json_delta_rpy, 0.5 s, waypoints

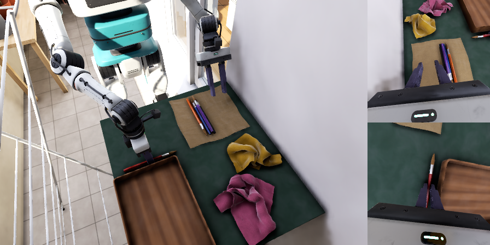R 649 -74 18, 15 9 -98, 99 1 15, 11. L 510 279 98, 58 -5 -81, -2 -100 5, 40. Base. Camera 1050 -75 784, -54 19 -82, 38 92 -3

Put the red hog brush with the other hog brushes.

{"right": {"position": {"x": -13.7, "y": 1.2, "z": 43.8}, "rotation": {"roll": 0.6, "pitch": 0.9, "yaw": -1.8}, "grip": 0.06}, "left": {"position": {"x": 0.1, "y": -0.1, "z": 0.0}}, "base": {"forward": -0.1, "left": 0.0, "turn_left": 0.0}}
